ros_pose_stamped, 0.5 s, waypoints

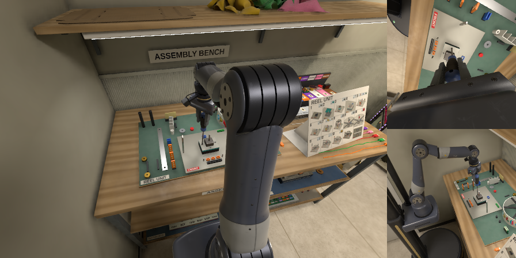R 519 -35 227, 1 0 -100, 79 62 1, 31. Base. Camera 20 133 688, 70 -18 -70, -25 -97 0
pose: {position: {x: 0.5191, y: -0.0350, z: 0.2268}, orientation: {x: 0.436, y: 0.900, z: 0.001, w: 0.004}}
gripper: {position: 0.0310}
base: {forward: 0.0000, left: 0.0000, turn_left: 0.000}

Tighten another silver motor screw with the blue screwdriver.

pose: {position: {x: 0.5230, y: -0.0331, z: 0.2235}, orientation: {x: 0.655, y: 0.756, z: -0.003, w: 0.004}}
gripper: {position: 0.0217}
base: {forward: -0.0001, left: -0.0001, turn_left: 0.000}
